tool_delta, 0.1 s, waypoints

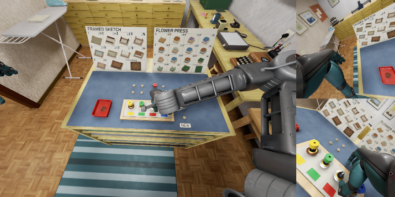R 32 496 276, 0 100 0, -16 0 99, 37, tips 16 12 115, 15 86 119, 7 43 70, -10 41 63. L -412 219 185, 0 100 0, 41 0 -91, 96, tips 15 12 123, 21 -106 124, 4 -106 125, -13 -107 122. Base. Head -24 58. Camera 1431, 0 85 53, 100 0 0

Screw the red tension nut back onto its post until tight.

R500500484500500500533t501475508i500519505m499500503r500499502 L500500500 B500500500 E502500
